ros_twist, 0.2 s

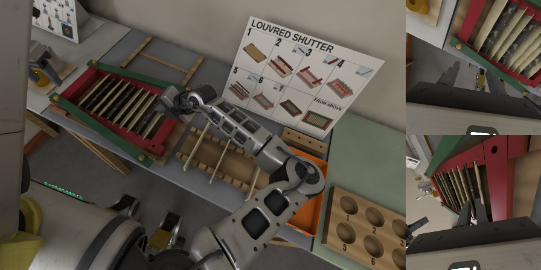R 436 10 945, 6 70 -71, -7 -71 -70, 12. L 354 322 1043, 0 0 -100, 16 -99 0, 60. Base. Camera 127 -220 1486, 45 11 -89, 34 -94 6

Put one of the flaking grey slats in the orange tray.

right_twist: {linear: {x: 0.010, y: 0.033, z: -0.037}, angular: {x: 0.03, y: 0.01, z: -0.02}}
right_gripper: {position: 0.012}
left_twist: {linear: {x: 0.000, y: 0.000, z: 0.000}, angular: {x: 0.00, y: 0.00, z: 0.00}}
left_gripper: {position: 0.060}
cmd_vel: {linear: {x: 0.000, y: 0.000}, angular: {z: 0.00}}
